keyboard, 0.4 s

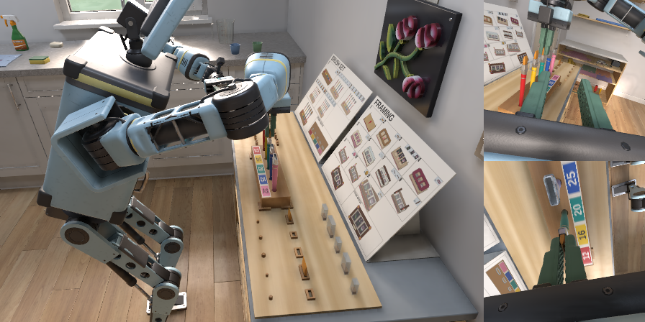R 73 524 950, 0 100 1, -100 0 -8, 5. L -64 493 1183, 33 -4 -94, -94 0 -33, 36. Base. Camera 1559, -1 55 83, 100 2 0

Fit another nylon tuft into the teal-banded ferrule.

R> r18 x5
